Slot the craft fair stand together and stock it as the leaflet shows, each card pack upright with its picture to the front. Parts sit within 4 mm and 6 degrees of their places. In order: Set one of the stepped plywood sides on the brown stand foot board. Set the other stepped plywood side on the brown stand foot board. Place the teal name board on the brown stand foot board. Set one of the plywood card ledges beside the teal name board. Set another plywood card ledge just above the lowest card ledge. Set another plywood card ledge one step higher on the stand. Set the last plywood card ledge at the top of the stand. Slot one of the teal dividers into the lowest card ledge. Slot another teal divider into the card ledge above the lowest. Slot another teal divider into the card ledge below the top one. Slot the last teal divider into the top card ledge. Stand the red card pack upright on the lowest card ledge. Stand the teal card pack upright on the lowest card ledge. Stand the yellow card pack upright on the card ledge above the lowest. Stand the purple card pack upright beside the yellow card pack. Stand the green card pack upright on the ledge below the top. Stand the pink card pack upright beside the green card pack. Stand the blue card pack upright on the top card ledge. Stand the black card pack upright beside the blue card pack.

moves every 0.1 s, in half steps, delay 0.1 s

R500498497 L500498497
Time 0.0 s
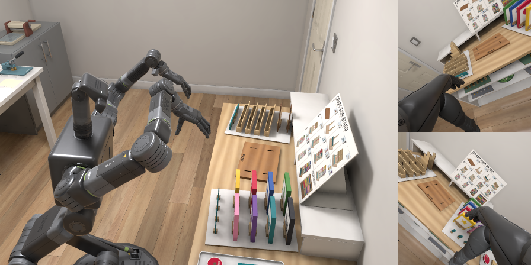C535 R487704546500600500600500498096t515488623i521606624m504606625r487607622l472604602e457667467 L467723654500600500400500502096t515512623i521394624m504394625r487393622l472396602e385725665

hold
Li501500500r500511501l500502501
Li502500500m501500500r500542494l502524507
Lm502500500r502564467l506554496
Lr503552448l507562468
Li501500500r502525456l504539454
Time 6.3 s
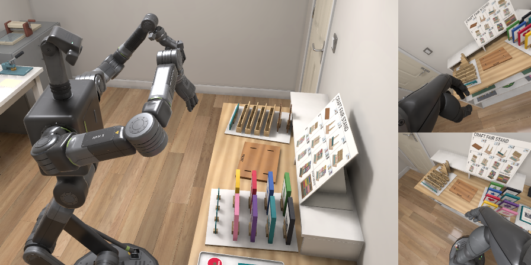C535 R473668556455572554585553499096t515488623i521606624m504606625r487607622l472604602e456646456 L467681654500600500400500502020t515471624i524436625m506436625r490460567l478461560e389687664

R473444493562528584500e501578446
R485432476562530594500
R498422459562532601500
R517416440559532608500
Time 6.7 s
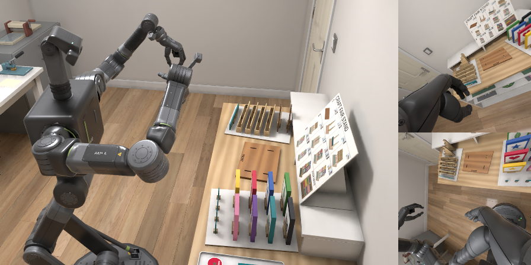C535 R467656556445513582544588516096t515488623i521606624m504606625r487607622l472604602e457661445 L467681654500600500400500502020t515471624i524436625m506436625r490460567l478461560e389687664

R535414419559530616500
R553420398559526621500
R567432376560522627500
R579448357561516630500
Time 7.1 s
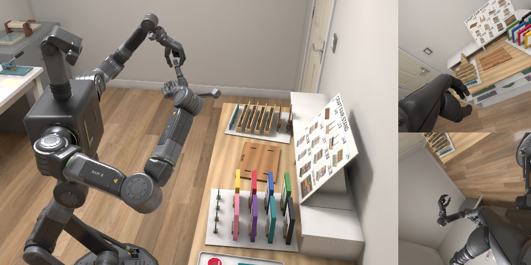C535 R474637542480447583479585549096t515488623i521606624m504606625r487607622l472604602e451679432 L467681654500600500400500502020t515471624i524436625m506436625r490460567l478461560e389687664

R585470342559510631500
R588492331561506632500
R583514325563500629500
R577534323567496627500
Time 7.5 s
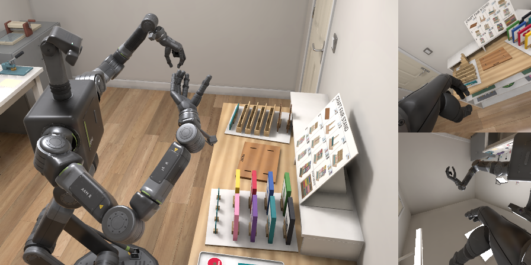C535 R494630511547432556435516574096t515488623i521606624m504606625r487607622l472604602e438695418 L467681654500600500400500502020t515471624i524436625m506436625r490460567l478461560e389687664

R564552326571494625500
R552566332572494621500
R537576343573494614500
R524584356571500605500
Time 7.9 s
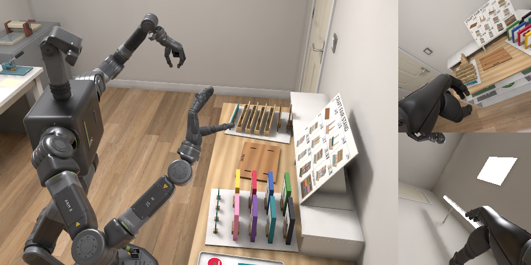C535 R510641477590474536456432559096t515488623i521606624m504606625r487607622l472604602e419702407 L467681654500600500400500502020t515471624i524436625m506436625r490460567l478461560e389687664

R510586376562506594500
R497586396550510584500
R486582415537512577500e426478472
R476582432525514573500e432476477
